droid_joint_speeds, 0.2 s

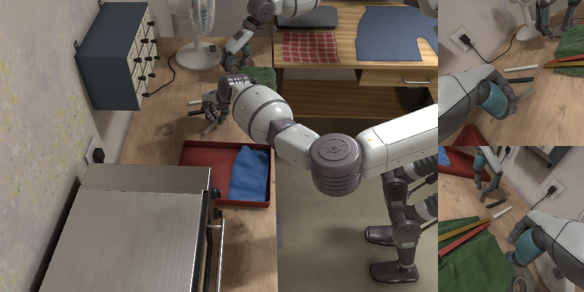R joints 88 62 -68 94 79 -49 -5, 788 -345 874, 2 1 -100, 83 56 3, 24, tips 21 36 153, 30 80 155, 6 80 155. L joints 105 25 -91 83 66 -48 25, 843 -61 856, -2 -1 -100, -77 64 1, 9, tips 22 -42 153, 29 -71 154, 6 -70 155. Torso joints 436. Base. Camera 700 984 1855, 9 -67 -74, -100 -9 -4

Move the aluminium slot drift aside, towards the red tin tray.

[0.00, 0.00, 0.00, -0.01, 0.01, 0.00, -0.01, 0.80, 0.000, 0.000, 0.000, 0.000, 0.000, 0.000, 0.000, 0.000, 0.000, 0.01, -0.01, -0.01, -0.08, -0.37, -0.17, 0.70, 1.00, 0.000, 0.000, 0.000, 0.000, 0.000, 0.000, 0.000, 0.000, 0.000, 0.001, 0.000, 0.000, 0.00]
